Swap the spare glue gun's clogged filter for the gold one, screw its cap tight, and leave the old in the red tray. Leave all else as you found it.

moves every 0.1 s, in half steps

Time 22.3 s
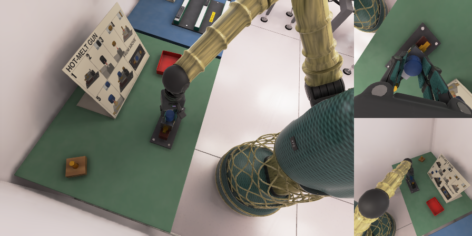C562 R514672347500600500401500484037e599560413

R500498498500458500500e490520531
R500498498500420500500
R500498498498404500500e479542553
R500498498498400500500e479546555
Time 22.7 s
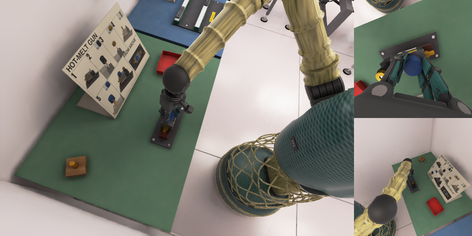C562 R514672347500600501427500432037e596566421

R500498498498400500500e480548551
R500498498500400500500
R500498498500400498500e480546539
R500498498500402498500
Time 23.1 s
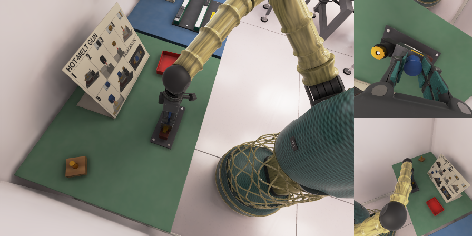C562 R514672347500600500495500400037e591575431

R500498498500402498500e484542531
R500498498500400500500
R500498498500400500500e485540525
R500498498500402500500
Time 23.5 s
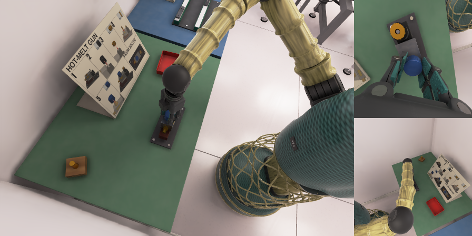C562 R514672347500600500565500424037e588584437

R500498498500402500500e485538522
R500498498500400500500
R500498498500400500500e487536516
R500498498500402500500
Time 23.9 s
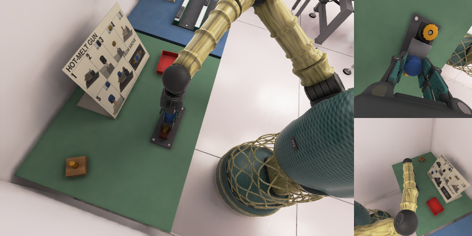C562 R514672347500600500598500481037e585592442

R500498498500402500500e489534514
R500498498500400500500
R500498498500400500500e489530512
R500498498500402500500
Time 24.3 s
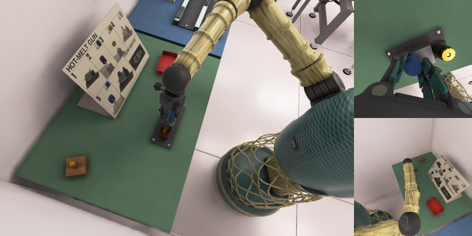C562 R514672347500600500579500562037e583599445

R500498498500402500500e492528511
R500498498500400500500
R500498498500400500500e492528509
R500498498500402500500
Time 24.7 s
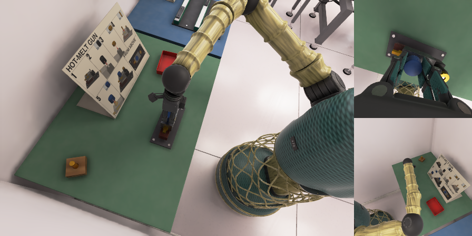C562 R514672347500600500514500599037e581605446

R500498498500402500500e493526507
R500498498500408500500
R500498498500442500500
hold
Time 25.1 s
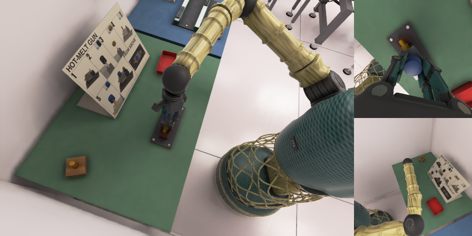C562 R514672347500600500462500592037e580609447

hold
hold
R500498498500500500516
hold
hold
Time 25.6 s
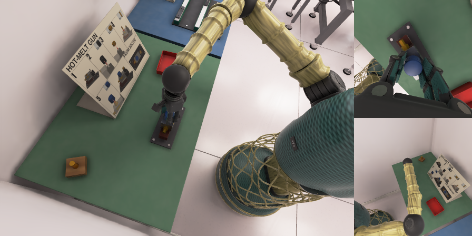C562 R514672347500600500461500592042e580609447

hold
R502500500500522500500e502500502
R502500502500564500500
R500500502500592500500e507480497
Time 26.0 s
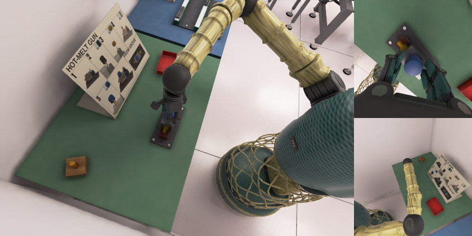C562 R514672347500600500483500599053e581608447

R500498500502600500500
R500500498502600500500e507476493
R500500498500602500500
R502500500500604500500e509474494
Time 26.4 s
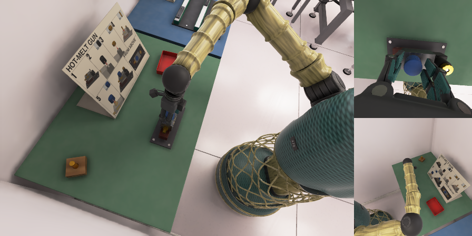C562 R514672347500600501549499587053e582602445

R500498498500604502500
R500500498500604500500e508472489
R500498498500606500500
R500498500500606500500e511468486
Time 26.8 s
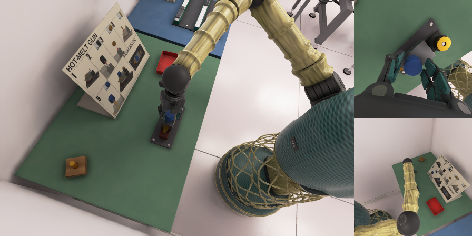C562 R514672347500600500599500515053e584595443

R500498498500604500500
R500500498500604500500e511468484
R500498500500604500500
R500498500500604500500e512464480
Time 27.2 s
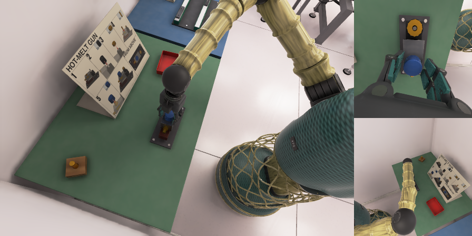C562 R514672347500600500579500439053e587588439

R500498498500604500500
R500500500500604500500e515462476
R502498500500604500500e515462475
R502500500500606500500e516460471
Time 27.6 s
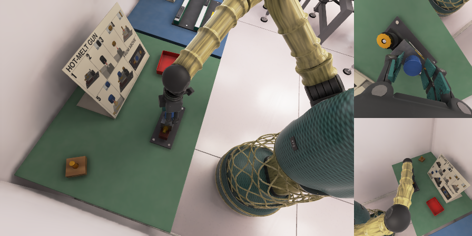C562 R514672347500600500511500401053e590579434

R500498498500606500500
R500498498500604500500e518456463
R500498500500604500500e516460460
R500500502500604500500e519458455
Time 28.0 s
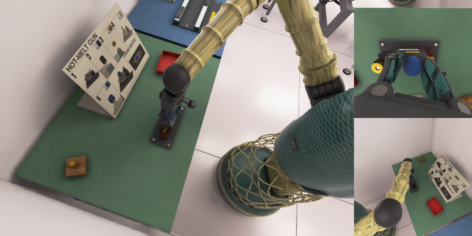C562 R514672347500600500436500423053e594569426

R500500500502604500500e520456449
R500498498502588500500
R500498498500546500500
hold
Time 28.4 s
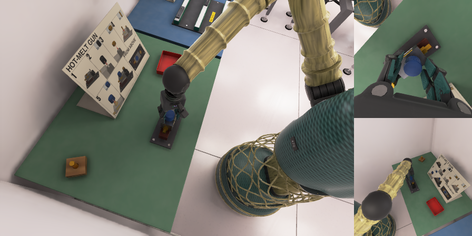C562 R514672347500600500404500474053e598562416

hold
R500500500500500500460
R500500498500500500460
R500500498500500500460
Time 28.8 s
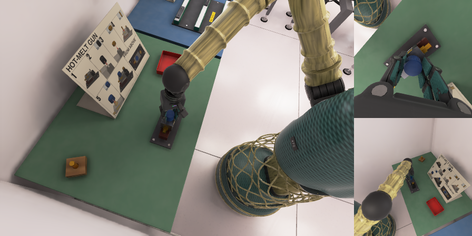C562 R514672347500600500403500474038e598562417

R500500498500500500490
R500500498500484500490
R500500498500444500490e487526534
R500500498500412500500
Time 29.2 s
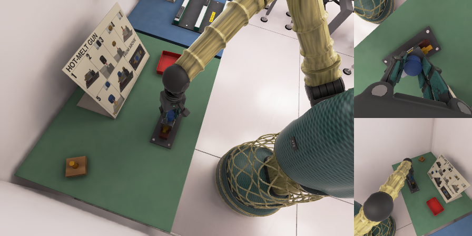C562 R514672347500600500410500456037e596564419

R500500498500402500500e480544551
R500500498500400500500
R500500498498400500500e481546543
R500500498500400500500
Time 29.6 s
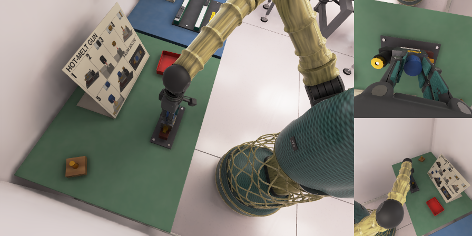C562 R514672347500600500464500407037e592573429

R500500498500400500500e482546537
R500500498500400498500
R500500498500400498500e482542529
R500498498500400500500
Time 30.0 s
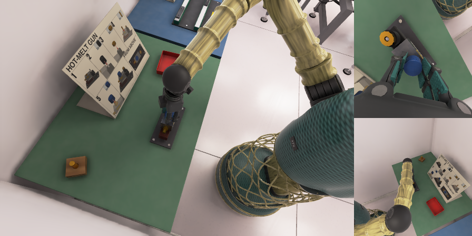C562 R514672347500600500538500408037e589582436

R500498498500400500500e485540524
R500498498500400500500
R500498498500400500500e488538520
R500498498500400500500
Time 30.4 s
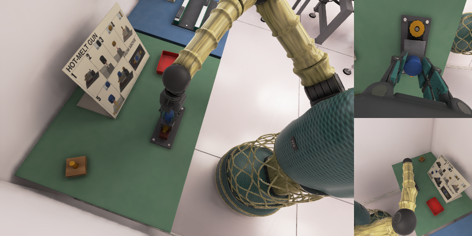C562 R514672347500600500592500460037e586591441

R500498498500400500500e489534516
R500496498500402500500
R500496498500402500500e489530512
R500496498500400500500
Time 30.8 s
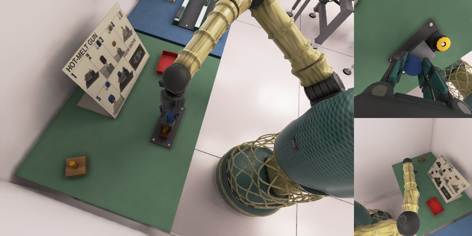C562 R514672347500600500597500525037e584597444

R500494498500400500500e492528511
R500494498500402500500
R500494498500402500500e492528509
R502492498500400500500
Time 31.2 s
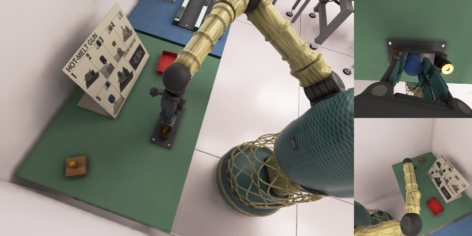C562 R514671347500600500552500585037e582604446

R502492498500400500500e491526506
R502492498500402500500e491526506
R500490498500402500500e493522505
R502490498502416500500e495518503
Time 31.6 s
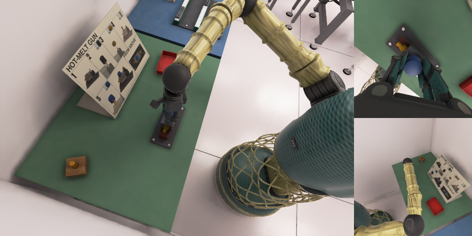C562 R514671347500600500479500598037e580609448

R502498500502456500500
R500502502
hold
R500500498500500500500
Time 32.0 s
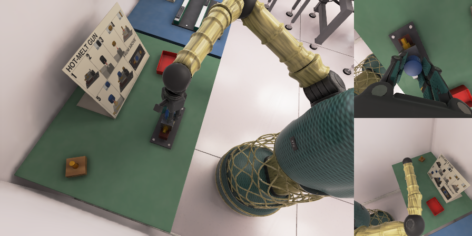C562 R514670347500600501452499588037e580610448

R500492498
R500474498
R507456505
R521446518500502500500
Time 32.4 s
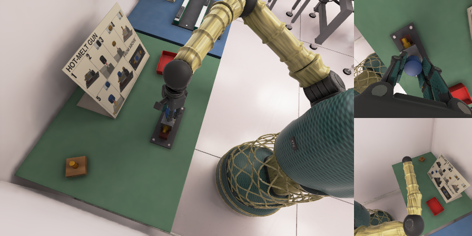C562 R514665348500600500452499588037e581608448

R537454538500506500500e533486539
R553476560500508500500e545500562
R567494575500510498500e558506577
R572500578500512498500e564510580
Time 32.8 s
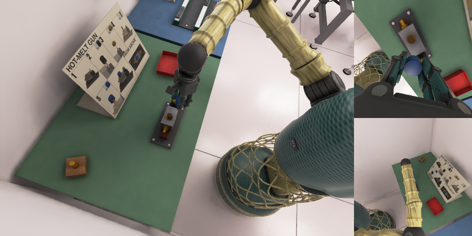C562 R523659357499600500456499590037e591606461

R572502578500512498500e566516578
R571512575500512498500
R564530570500512498500
R548558555500514498500
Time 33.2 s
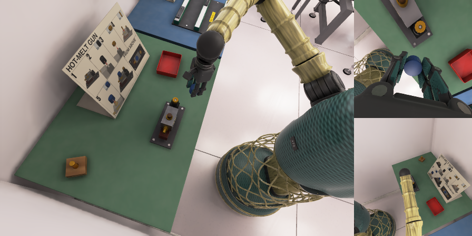C562 R540662376499600500465500594037e606611478

R532584533500516498500e525540536
R514600513500514498500e504542519
R504602503500512498500e492540509
R500596498500510500500e489536504
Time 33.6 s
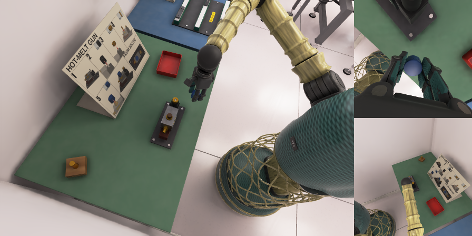C562 R545683381500600500476500597037e608619483

R500580498500508500500e489530502
R500552500
R502526500500502502517
R502510498
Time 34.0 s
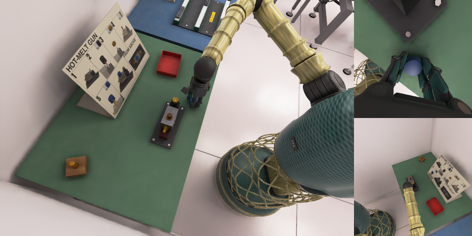C562 R545696381500600500480500598044e607624483

R501502496
hold
hold
hold
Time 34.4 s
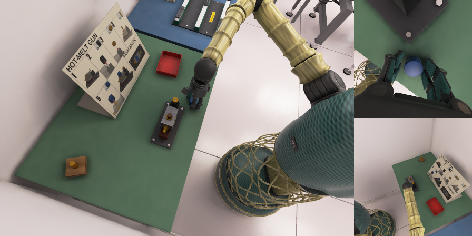C562 R545696381500600500480500598054e606624483

R500478500
R500454500
R500426498498500508500e519478508
R498408498496500518500e530476514
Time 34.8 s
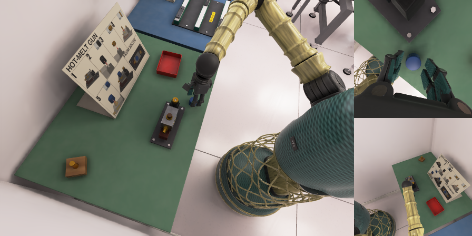C562 R544687381497600499480500598054e609621484

R498400498495500525500e537474518
R495400493494500531500e538474516
R480410480493500533500e521476506
R465428462493500533500e500478492
